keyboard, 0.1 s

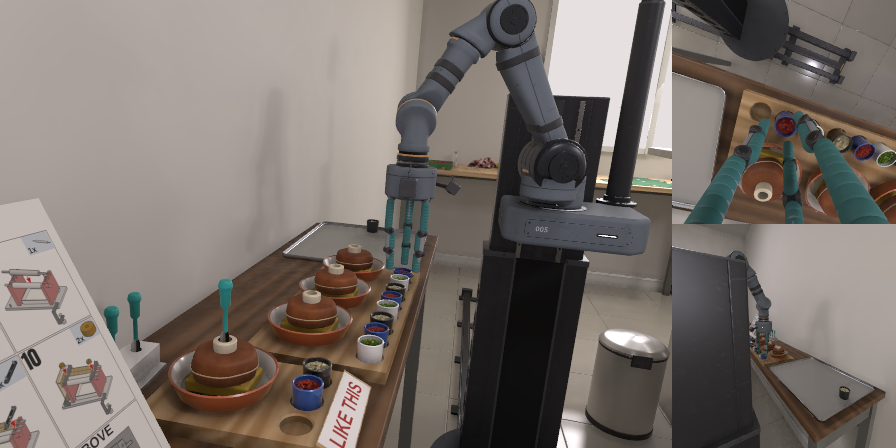R 157 299 998, 0 100 -1, 73 -1 -68, 45. Base. Camera 359, 1 22 98, 100 -5 0

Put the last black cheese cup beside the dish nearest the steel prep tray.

> r13 w17 z9
